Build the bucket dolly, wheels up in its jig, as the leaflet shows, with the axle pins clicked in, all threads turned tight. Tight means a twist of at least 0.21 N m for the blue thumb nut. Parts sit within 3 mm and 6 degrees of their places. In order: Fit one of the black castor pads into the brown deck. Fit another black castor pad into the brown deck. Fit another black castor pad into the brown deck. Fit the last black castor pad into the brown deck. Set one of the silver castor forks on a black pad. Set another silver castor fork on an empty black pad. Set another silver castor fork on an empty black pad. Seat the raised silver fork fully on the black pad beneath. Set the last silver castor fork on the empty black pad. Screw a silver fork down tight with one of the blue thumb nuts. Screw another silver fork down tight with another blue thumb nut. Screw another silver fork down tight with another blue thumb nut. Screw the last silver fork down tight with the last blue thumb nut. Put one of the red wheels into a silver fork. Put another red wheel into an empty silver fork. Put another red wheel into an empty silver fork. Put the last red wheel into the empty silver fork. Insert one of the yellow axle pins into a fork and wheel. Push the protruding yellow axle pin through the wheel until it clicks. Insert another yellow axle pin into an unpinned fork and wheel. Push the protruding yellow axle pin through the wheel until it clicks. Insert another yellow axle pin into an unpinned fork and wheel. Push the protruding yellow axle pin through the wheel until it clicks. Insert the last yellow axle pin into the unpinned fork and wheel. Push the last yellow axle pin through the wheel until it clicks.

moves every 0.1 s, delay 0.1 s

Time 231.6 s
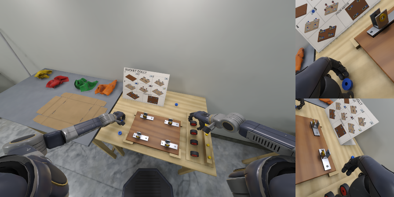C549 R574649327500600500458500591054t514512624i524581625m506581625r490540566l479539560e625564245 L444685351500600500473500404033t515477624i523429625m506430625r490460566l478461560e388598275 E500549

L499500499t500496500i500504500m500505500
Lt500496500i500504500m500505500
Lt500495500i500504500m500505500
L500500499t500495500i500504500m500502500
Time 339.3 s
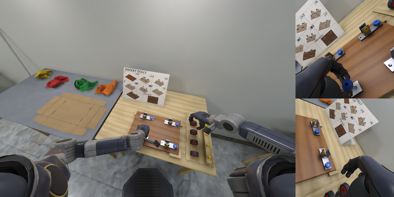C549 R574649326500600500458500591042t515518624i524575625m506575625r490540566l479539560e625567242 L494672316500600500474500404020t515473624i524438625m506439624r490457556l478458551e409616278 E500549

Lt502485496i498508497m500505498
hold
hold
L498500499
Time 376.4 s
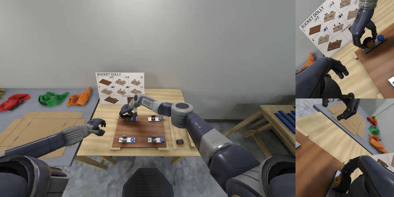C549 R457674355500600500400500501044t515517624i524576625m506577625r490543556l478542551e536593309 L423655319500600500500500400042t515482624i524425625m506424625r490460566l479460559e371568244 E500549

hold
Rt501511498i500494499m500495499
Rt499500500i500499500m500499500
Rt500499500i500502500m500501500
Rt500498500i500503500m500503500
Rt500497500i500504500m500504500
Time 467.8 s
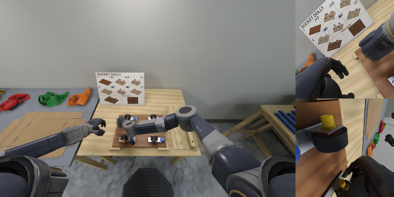C549 R457674345516565574403525499016t515525625i515569626m506543573r490540566l479539559e544598308 L423655319500600500500500400042t515482624i524425625m506424625r490460566l479460559e371568244 E500549

R501499498
R501499496m500500501
R501499494
R501500491
R501499488
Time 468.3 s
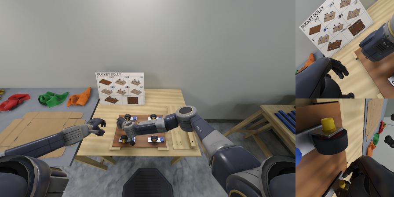C549 R457674344516565574403525499016t515525625i515569626m506543574r490540566l478539560e544599308 L423655319500600500500500400042t515482624i524425625m506424625r490460566l479460559e371568244 E500549

R505497489
R510496493e508497503
R513495497e511495504
R514495500
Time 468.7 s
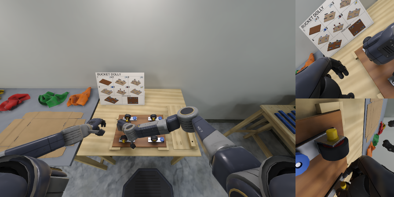C549 R459673340516565574403525499016t515525625i515569626m506543574r490540566l478539560e547598308 L423655319501600500500500400042t515482624i524425625m506424625r490460566l479460559e371568244 E500549

R510497502
R504498504
R501499505
R501499505
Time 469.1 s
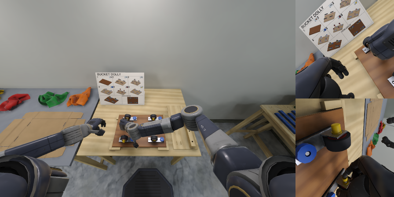C549 R462672341516565574403525498016t515525625i515569626m506543574r490540566l478539560e550598309 L423655319500600500500500400042t515482624i524425625m506424625r490460566l479460559e371568244 E500549

R502499507
R502499509i499500500
R503499511
R503499513i499501500
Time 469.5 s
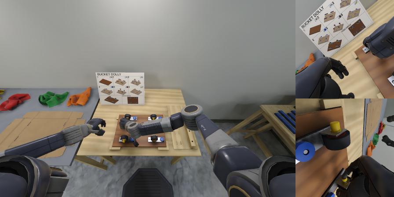C549 R462672343515566574403525497015t515525625i516567626m506543574r490540566l478539560e550597310 L423655320500600500500500400042t515482624i524425625m506424625r490460566l479460559e371568245 E500549

R504499515i498502500
R504498516i498503500
R504499515
R504499513i498503500
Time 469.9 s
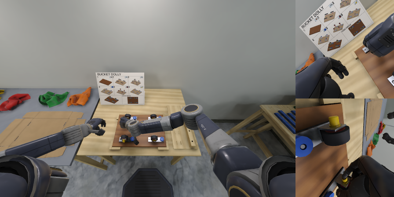C549 R462672346515566574403525497015t515525625i516567625m506543574r490540566l479539560e550597310 L423655320500600500500500400042t515482624i524425625m506424625r490460566l479460559e371568245 E500549

R504498506
R504498500i497504501
R502499494
R500499489
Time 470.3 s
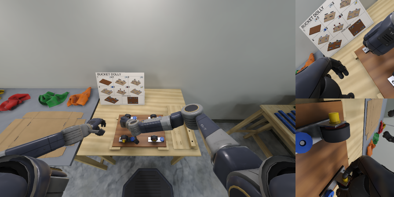C549 R463672345516565574403525498016t515525625i514570625m506543574r490540566l479539560e550597309 L423655320500600500500500400042t515482624i524425625m506424625r490460566l479460559e371568245 E500549

R500499490i500499500
Ri501498500
hold
hold
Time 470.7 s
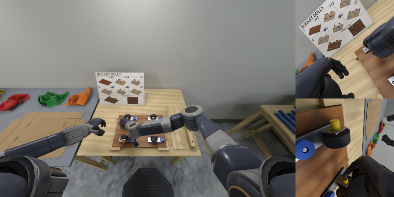C549 R462672342516565574403525499016t515525625i515570626m506543574r490540566l479539560e550598309 L423655319500600500500500400042t515482624i524425625m506424625r490460566l479460559e371568244 E500549

R501496498
R501491497
R501486497e501490505
R501483497
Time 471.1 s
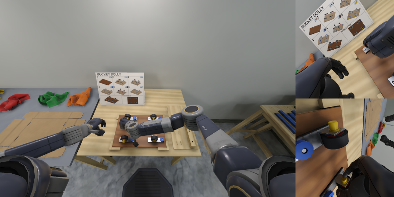C549 R462669342516565574403525499016t515525625i515569626m506543574r490540566l479539560e551596309 L423655319500600500500500400042t515482624i524425625m506424625r490460566l479460559e371568244 E500549

R501484498
R501487499
R501492499
hold
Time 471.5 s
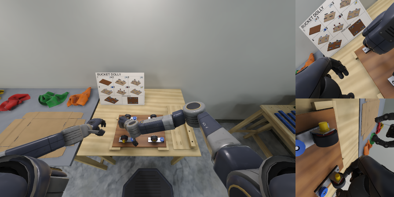C549 R462664341516565574403525499016t515525625i515569626m506543574r490540566l479539560e551594311 L423655319500600500500500400042t515482624i524425625m506424625r490460566l479460559e371568244 E500549

hold
hold
B500496500
B500484499
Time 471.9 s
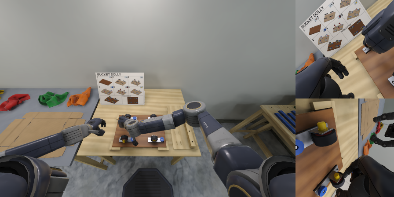C549 R463663341516565574403525499016t515525625i515569626m506543574r490540566l479539560e552594311 L423655319501600500500500400042t515482624i524425625m506424625r490460566l479460559e372568244 E500549

B501469499
B501456498
B501449498
B501450498
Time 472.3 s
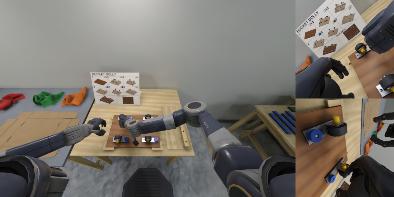C549 R464663341516565574403525499016t515525625i515569626m506543574r490540566l479539560e553594311 L424655319500600500500500400042t515482624i524425625m506424625r490460566l479460559e372569244 E500549

B501459499
B501473499
B500489499
hold
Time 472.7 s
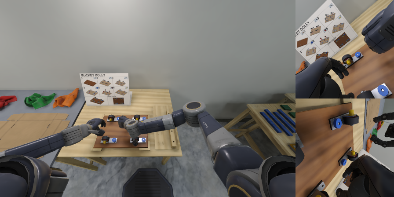C549 R461663341515565574403525499016t515525625i515569626m506543574r490540566l479539560e548594311 L421654319500600500500500400042t515482624i524425625m506424625r490460566l479460559e368568244 E500549

hold
hold
R504499500500500500500
hold
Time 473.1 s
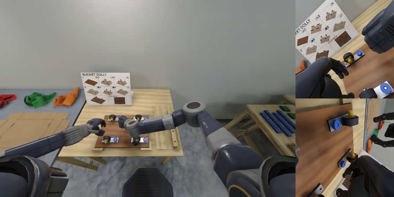C549 R463664341516565574403526499016t515525625i515569626m506543574r490540566l479539560e552594311 L423655319501600500500500400042t515482624i524425625m506424625r490460566l479460559e372568244 E500549

hold
hold
hold
hold
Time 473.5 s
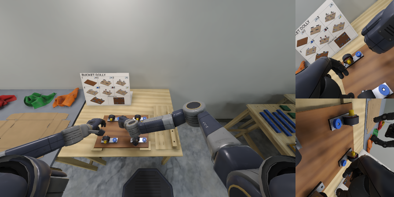C549 R462663341516565574403526498016t515525625i515569626m506543574r490540566l479539560e551593311 L423655319501600500500500400042t515482624i524425625m506424625r490460566l479460559e371568244 E500549

R506499500498501500500
R512499500496503501500
R518498501493505501500
R522498502491507501500
